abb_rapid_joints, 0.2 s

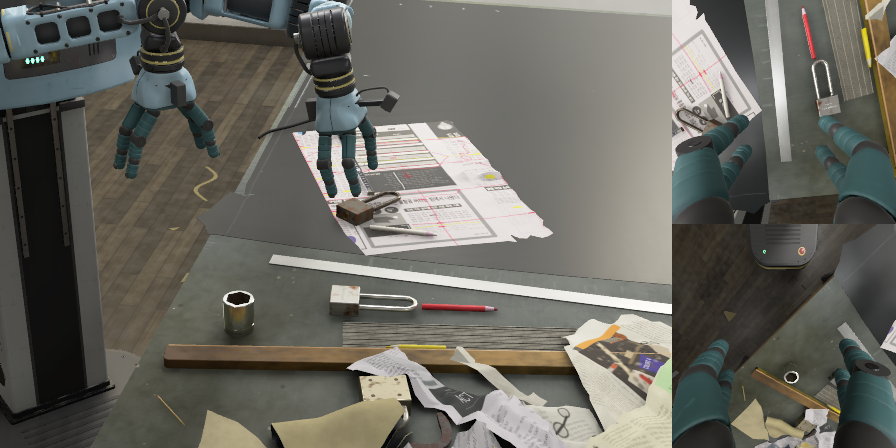R joints 100 12 -85 80 99 -98 -21, 475 5 220, 0 0 -100, 0 100 0, 112, tips 19 -66 131, 19 66 131, -19 66 131, -19 -66 131. L joints 83 36 -70 76 -112 102 -18, 592 251 172, 14 15 -98, 60 -80 -3, 72, tips 19 44 131, 19 -45 131, -19 -45 131, -19 45 131. Torso joints 654. Camera 1807 -663 889, -71 52 -47, 58 81 2
T_ROB_R: MoveAbsJ [100.3,12.2,-85.3,80.5,98.8,-98.4,-20.7], vmax, fine, tool0;
T_ROB_R: g_MoveTo 111.7;
T_ROB_R: Set_thumb [18.6,-65.8,131.2];
T_ROB_R: Set_index [18.6,65.7,131.2];
T_ROB_R: Set_middle [-18.6,65.7,131.2];
T_ROB_R: Set_ring [-18.6,-65.7,131.2];
T_ROB_L: MoveAbsJ [82.7,36.4,-69.9,76.4,-111.7,102.1,-18.3], vmax, fine, tool0;
T_ROB_L: g_MoveTo 72.3;
T_ROB_L: Set_thumb [18.6,43.9,131.4];
T_ROB_L: Set_index [18.6,-44.6,131.5];
T_ROB_L: Set_middle [-18.6,-44.6,131.5];
T_ROB_L: Set_ring [-18.6,44.5,131.5];
Set_torso [654.1];

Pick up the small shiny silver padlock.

T_ROB_R: MoveAbsJ [100.3,12.2,-85.3,80.6,98.8,-98.4,-20.6], vmax, fine, tool0;
T_ROB_L: MoveAbsJ [85.4,20.9,-73.0,56.1,-118.0,97.4,-13.2], vmax, fine, tool0;
T_ROB_L: g_MoveTo 58.1;
T_ROB_L: Set_thumb [18.6,40.9,131.4];
T_ROB_L: Set_index [18.6,-40.6,131.5];
T_ROB_L: Set_middle [-18.6,-40.6,131.4];
T_ROB_L: Set_ring [-18.6,40.5,131.5];
